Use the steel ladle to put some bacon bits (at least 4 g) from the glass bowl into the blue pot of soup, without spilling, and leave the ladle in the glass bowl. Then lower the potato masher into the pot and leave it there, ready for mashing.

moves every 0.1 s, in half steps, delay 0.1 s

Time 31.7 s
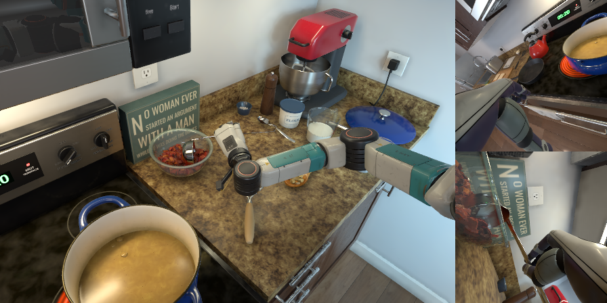C539 R509647453516544588438435543000t517541621i522557622m505549622r488550617l472550606e597630421 L508618258500600500600500500093t515510622i521397619m504395623r487394619l472398598e562601186

R480470500501502474500
R477470500500502477500
R476472501500502477500
R474472499502502476500
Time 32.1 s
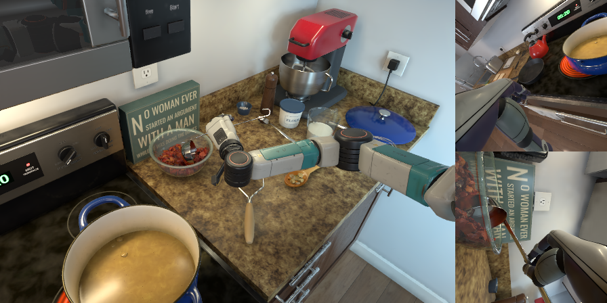C539 R505641453524541588430445545000t517541621i522556621m505550622r488550617l472550606e593630419 L508618258500600500600500500093t515510622i521397619m504395623r487394619l472398598e562601186

R469476496503500475500
R465478497508498474500e465494484
R462480496511496474500e465492484
R460482493511494474500
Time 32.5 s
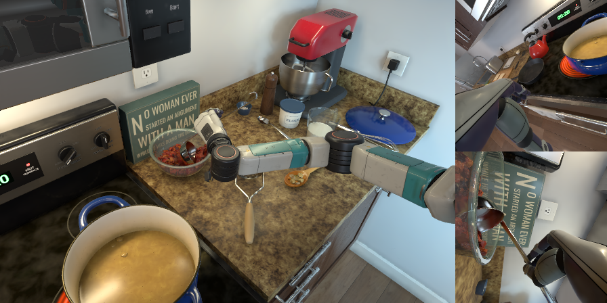C539 R498636453531531590420457543000t516541621i522556621m505551623r488550617l472550606e585629416 L508618258500600500600500500093t515510622i521397619m504395623r487394619l472398598e562601186

R460484493511494474500
R460484493511494474500t495529483m500491495
R460484493511494474500
R458484494511492472500
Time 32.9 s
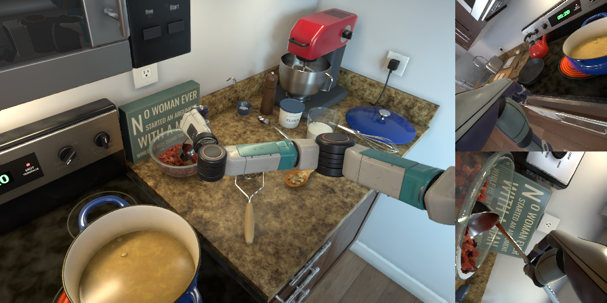C539 R489633452533517593412471537000t515541621i522555621m504552623r488550617l472550606e577628411 L508618258500600500600500500093t515510622i521397619m504395623r487394619l472398598e562601186

R457486493509490473500t497529483i497479490m501489494
R457490490508488471500
R457496490507484470500
R456498491506482468500i497480491m497491495r501498499
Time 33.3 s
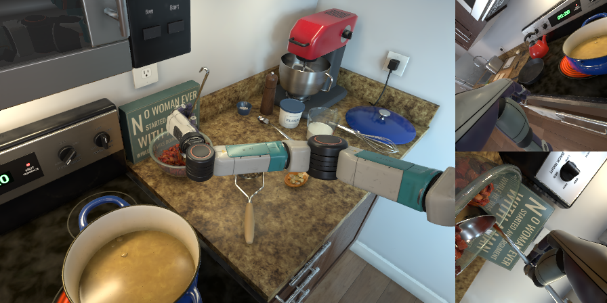C539 R479630450528504596405488528000t514541621i522554621m508552623r488551618l472550606e571627407 L508618258500600500600500500093t515510622i521397619m504395623r487394619l472398598e562601186

R456498491506482468500
R454498489505480466500
R454498489505480466500t499529484m501488494
R460492490505480471500
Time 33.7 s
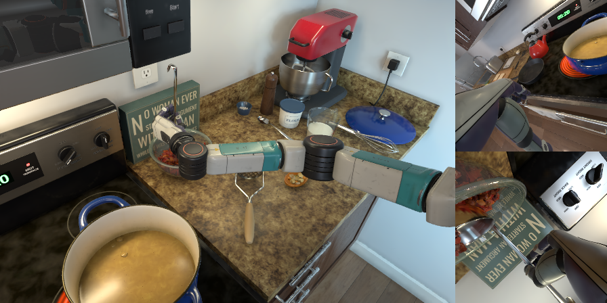C539 R467630448512493599402515513000t513541621i522554621m504552623r488552618l472550606e566625403 L508618258500600500600500500093t515510622i521397619m504395623r487394619l472398598e562601186

R464482489505480476500
R473466491502478483500t500529484m498490495r500497498
R482452489501476492500e514472522
R492450489500478497500
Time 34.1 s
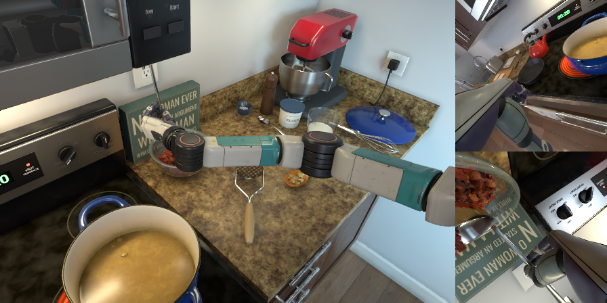C539 R461625446497489599404527500000t514541621i522554621m506552623r488552617l472550606e565622403 L508618258500600500600500500093t515510622i521397619m504395623r487394619l472398598e562601186

R497462492500484500500m500488494
R496478495500490500500
R499488498
hold
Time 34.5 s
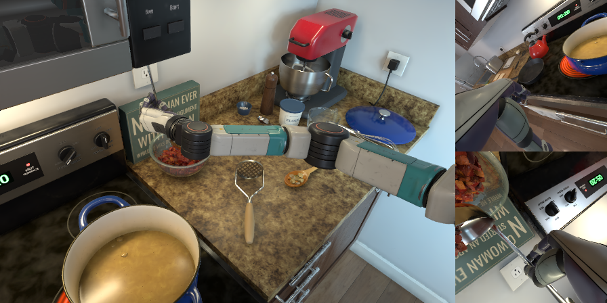C539 R459618444487489599404527490000t514541621i522554621m505552623r488551617l472550606e569618407 L508618258500600500600500500093t515510622i521397619m504395623r487394619l472398598e562601186

hold
hold
Rt501529484
hold
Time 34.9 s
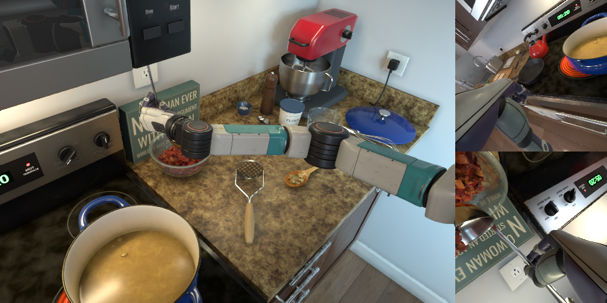C539 R459618444487489599404527490000t514541621i522554621m505552623r488551617l472550606e569618407 L508618258500600500600500500093t515510622i521397619m504395623r487394619l472398598e562601186

hold
hold
hold
hold
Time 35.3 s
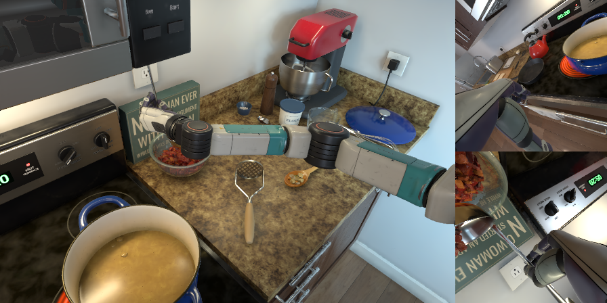C539 R459618444487489599404527490000t514541621i522554621m505552623r488551617l472550606e569618407 L508618258500600500600500500093t515510622i521397619m504395623r487394619l472398598e562601186

hold
Rt502529484m500488493
hold
R502498499499498496500
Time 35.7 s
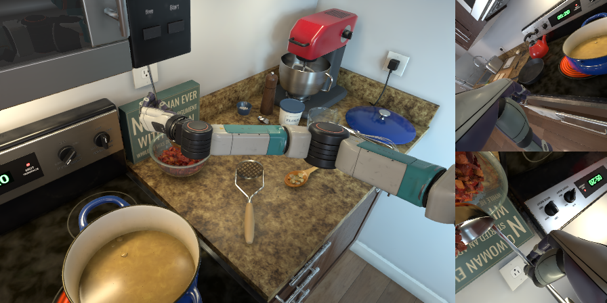C539 R459618444487489599404527490000t515541621i522554621m508552623r488551617l472550606e569618407 L508618258500600500600500500093t515510622i521397619m504395623r487394619l472398598e562601186

R502496499501496492500
R503494498502492486500
R505494496501490482500
R505492496503490480500
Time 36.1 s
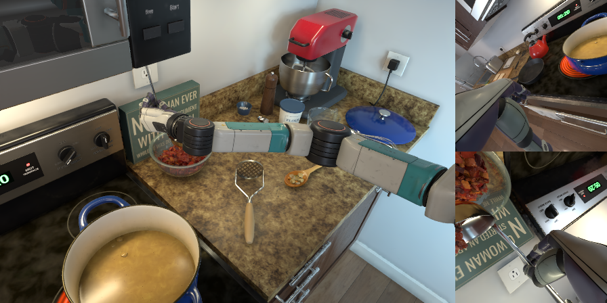C539 R459617444481490598408536486000t515541621i523554621m508552623r488551617l472550606e570617409 L508618258500600500600500500093t515510622i521397619m504395623r487394619l472398598e562601186

R502492496503488480500
R502494496502490483500
R503492498502494489500t502529484m497487493
R507482500500498493500
